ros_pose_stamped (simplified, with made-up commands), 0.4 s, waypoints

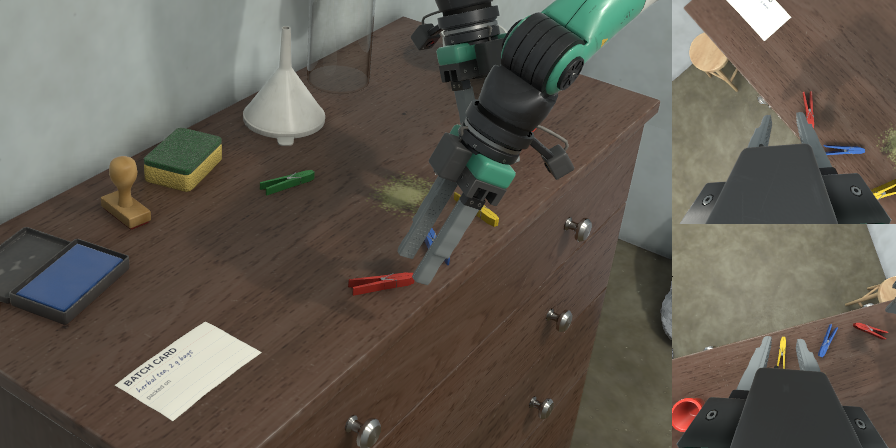R 42 80 864, 12 45 -89, 97 -26 0, 36. L 248 131 848, 36 -23 -90, -52 -85 0, 36. Base. Camera 1001 659 1490, -64 -54 -55, -67 74 5
right_pose: {position: {x: 0.0416, y: 0.0797, z: 0.8644}, orientation: {x: -0.770, y: -0.592, z: -0.188, w: 0.145}}
right_gripper: {position: 0.0364}
left_pose: {position: {x: 0.2479, y: 0.1308, z: 0.8484}, orientation: {x: 0.939, y: -0.265, z: 0.211, w: 0.060}}
left_gripper: {position: 0.0360}
base: {forward: 0.0000, left: 0.0000, turn_left: 0.000}

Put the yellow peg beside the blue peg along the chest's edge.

right_pose: {position: {x: 0.0427, y: 0.0882, z: 0.9061}, orientation: {x: -0.764, y: -0.587, z: -0.210, w: 0.162}}
left_pose: {position: {x: 0.2480, y: 0.1308, z: 0.8484}, orientation: {x: 0.939, y: -0.264, z: 0.211, w: 0.060}}
base: {forward: -0.0001, left: 0.0002, turn_left: 0.000}
